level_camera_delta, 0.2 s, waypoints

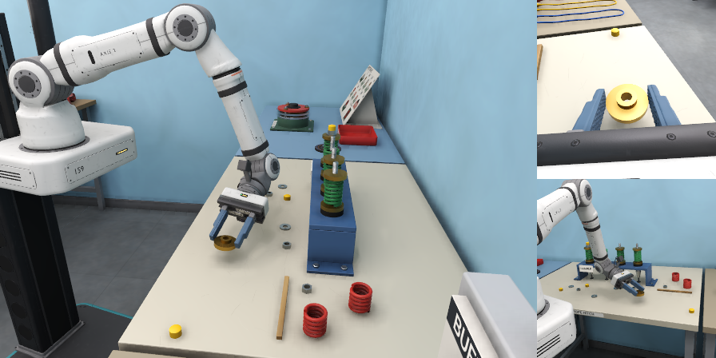R -90 452 754, -36 43 -83, -93 -9 35, 51. Base. Camera 507, 0 38 92, 100 -1 0

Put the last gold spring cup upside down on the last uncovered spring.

R515456490496470533485 B500500500
